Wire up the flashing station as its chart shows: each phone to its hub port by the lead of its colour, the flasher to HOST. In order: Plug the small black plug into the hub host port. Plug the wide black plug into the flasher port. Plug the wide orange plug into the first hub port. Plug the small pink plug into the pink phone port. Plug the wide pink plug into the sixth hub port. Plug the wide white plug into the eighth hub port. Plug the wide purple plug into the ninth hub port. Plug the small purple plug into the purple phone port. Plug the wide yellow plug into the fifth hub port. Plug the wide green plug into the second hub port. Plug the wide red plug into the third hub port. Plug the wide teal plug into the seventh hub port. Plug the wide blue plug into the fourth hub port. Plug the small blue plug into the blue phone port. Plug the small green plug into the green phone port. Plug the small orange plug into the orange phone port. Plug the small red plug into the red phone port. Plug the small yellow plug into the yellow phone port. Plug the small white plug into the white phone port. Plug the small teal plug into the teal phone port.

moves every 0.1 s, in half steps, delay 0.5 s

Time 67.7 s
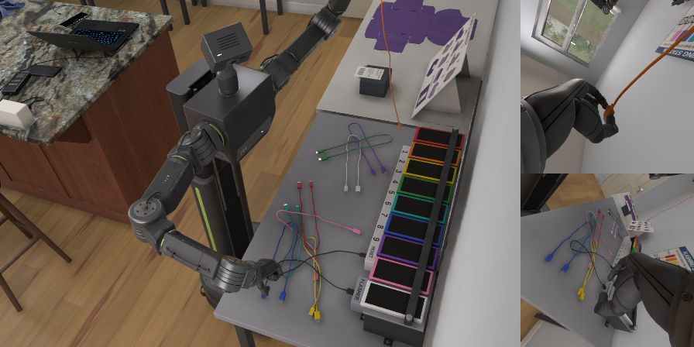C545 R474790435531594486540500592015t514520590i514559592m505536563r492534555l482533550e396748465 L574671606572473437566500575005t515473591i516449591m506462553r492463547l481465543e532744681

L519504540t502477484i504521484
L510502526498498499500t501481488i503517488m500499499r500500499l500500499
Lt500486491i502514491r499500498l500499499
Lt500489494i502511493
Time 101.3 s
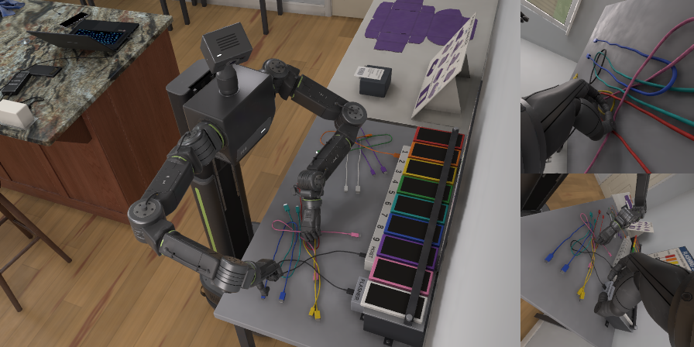C545 R474791435531594486540500592015t514520590i514559592m505536563r492534555l482533550e396748465 L505840508523597490540500592000t515467591i516458591m506463553r492465548l482466544e546787595

hold
hold
hold
hold
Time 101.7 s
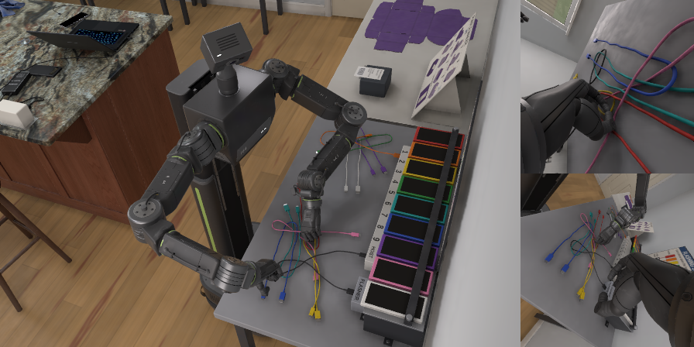C545 R474791435531594486540500592015t514520590i514559592m505536563r492534555l482533550e396748465 L505840508523597490540500592000t515467591i516458591m506462552r491464547l482465543e546787595

hold
hold
Lt504477482i505520481m500500501r500500501
Lt502487491i503510491m500502503l501502502
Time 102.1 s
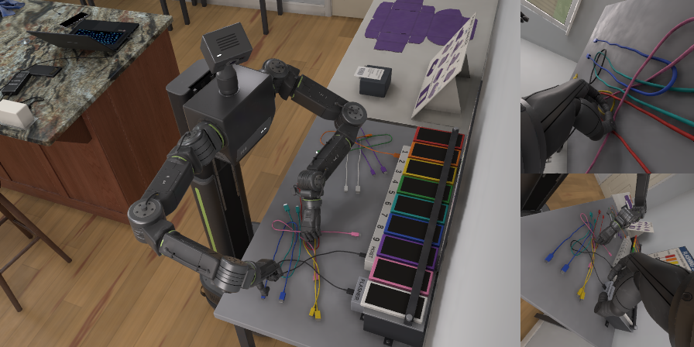C545 R474791435531594486540500592015t514520590i514559592m505536563r492534555l482533550e396748465 L505840508523597490540500592000t515467591i516458591m506462552r492464547l482465543e546787595

Lt501500498i500496499m500501505r500502504l501502504
Lt500505500i499491500m500501505r500502507l501502506
Lt500506500i499491500m500500504
Lt500507501i499492501l500500503
Lm500500504r500500502
Ll500500501
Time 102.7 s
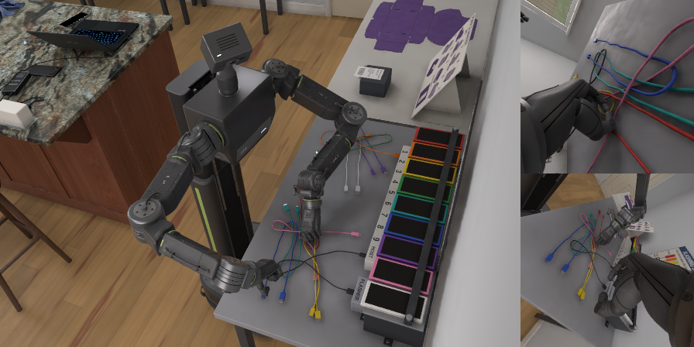C545 R474791435531594486540500592015t514520590i514559592m505536563r492534555l482533550e396748465 L505840508523597490540500592000t515467590i516456591m506463555r492464549l482467545e546787595

Lt499500500
Lt500494498i500505498m499500500r500500499l500500499
Lt501490496i501508496m500500497r500500497l500500498
L500500503t501492497i501507497l501500498
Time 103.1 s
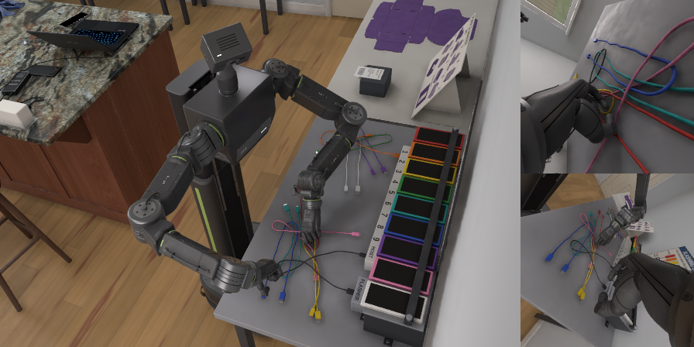C545 R474791435531594486540500592015t514520590i514559592m505536563r492534555l482533550e396748465 L505840508523597490540500592006t515474590i515447591m506463560r492466555l482467549e546787595

L502502501m500500497r500500498l501500498
Lt499507503i499495503m500500502r500500502l500500502
Lt499509504i499494504m500500502r500500502l500500502
Lt499509504i499495503
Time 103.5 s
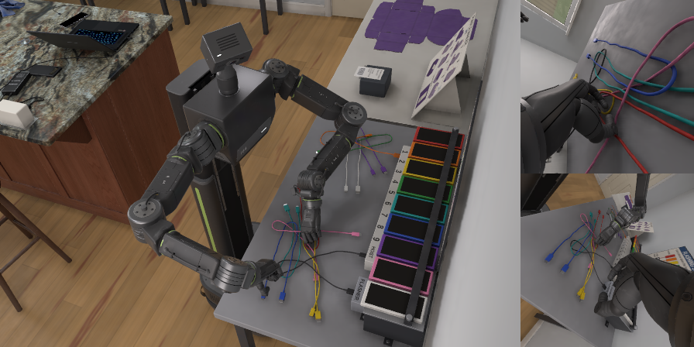C545 R474791435531594486540500592015t514520590i514559592m505536563r492534555l482533550e396748465 L505840508524597490540500592000t515470589i515450590m505464561r492466554l482467549e546787595

Lt499507503m500500502r500500501
Lt500505502r500500501
Li499498501
hold
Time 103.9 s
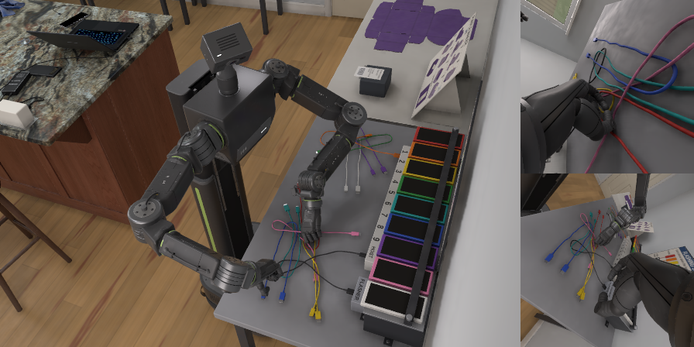C545 R474791435531594486540500592015t514520590i514559592m505536563r492534555l482533550e396748465 L505840508523597490540500592001t515470589i515451590m505464560r492466554l482467549e546787595

Lt500502501
hold
L500504503t501501501
hold
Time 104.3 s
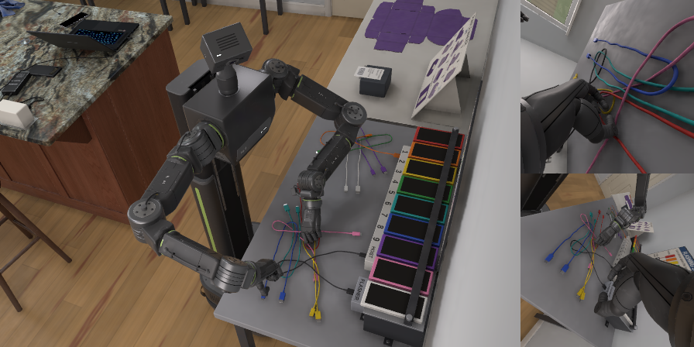C545 R473791435531594486540500592015t514520590i514559592m505536563r492534555l482533550e396748465 L505840508523597490540500592005t514474591i515449591m505464562r492466555l482467550e546787595

hold
Li500498502
Lt501500501
hold
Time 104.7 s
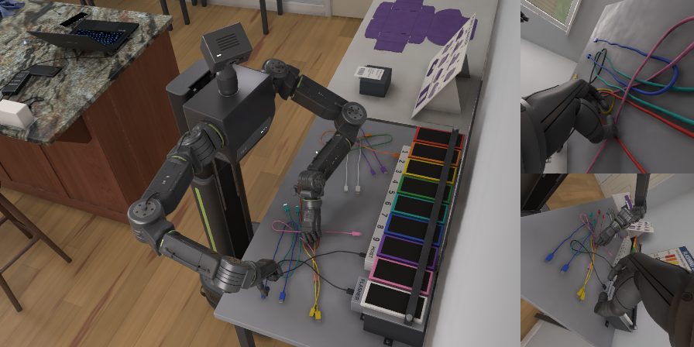C545 R473791435531594486540500592015t514520590i514559592m505536563r492534555l482533550e396748465 L505840508523597489540500592006t514474591i515449591m505464562r492466555l482467550e546787595

Li499498502
Lt501499501
hold
hold
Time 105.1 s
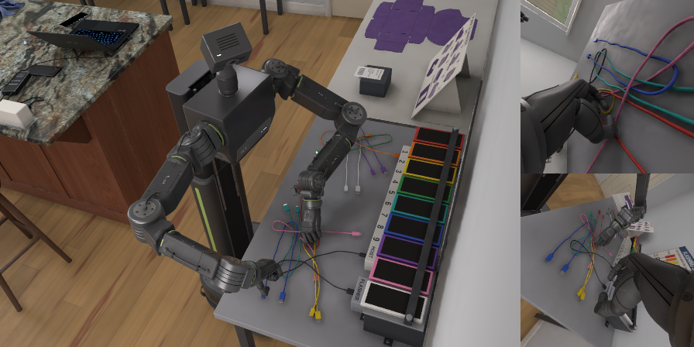C545 R474791435531594486540500592015t514520590i514559592m505536563r492534555l482533550e396748465 L505840508523597489540500592006t514474591i515448591m505464562r492466555l482467550e546787595

hold
hold
Lt501499500
hold
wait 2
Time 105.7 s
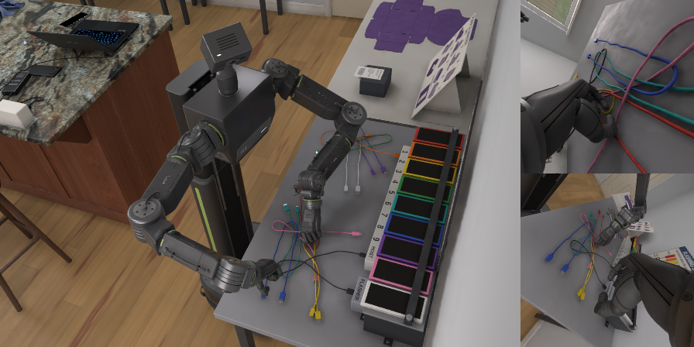C545 R473791435531594486540500592015t514520590i514559592m505536563r492534555l482533550e396748465 L505840508523597489540500592005t514473591i515448592m505464562r492466555l482467550e546787595

hold
hold
hold
hold
hold
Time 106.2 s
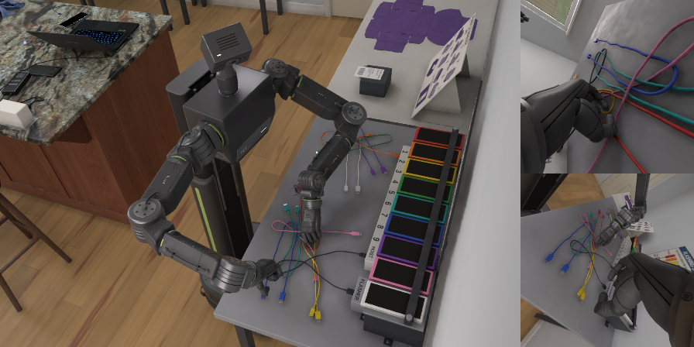C545 R473791435531594486540500592015t514520590i514559592m505536563r492534555l482533550e396748465 L505840508523597489540500592004t515473591i515449592m505464562r492466555l482467550e546787595

hold
hold
hold
hold
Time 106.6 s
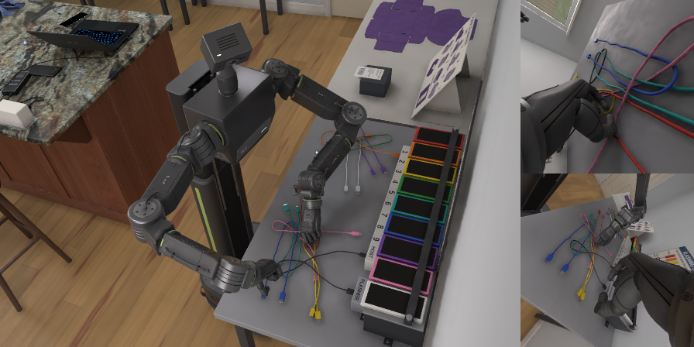C545 R473791435531594486540500592015t514520590i514559592m505536563r492534555l482533550e396748465 L505840508523597489540500592004t515473591i515449592m505464562r492466555l482467550e546787595

hold
hold
Lt500500499
hold
hold
